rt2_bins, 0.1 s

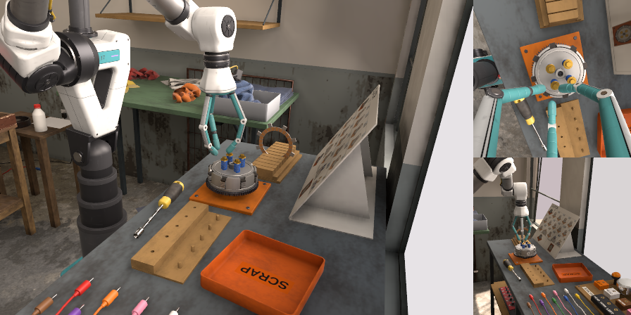R 464 -36 134, 6 3 -100, 76 -65 3, 27, tips 0 -20 199, 17 10 200, -17 10 199. Base. Camera 849 -803 482, -37 84 -40, 91 42 4

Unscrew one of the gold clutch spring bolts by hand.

0 129 129 126 128 132 103 216 128 128 128 128 128 128 128 128 128 128 128 128
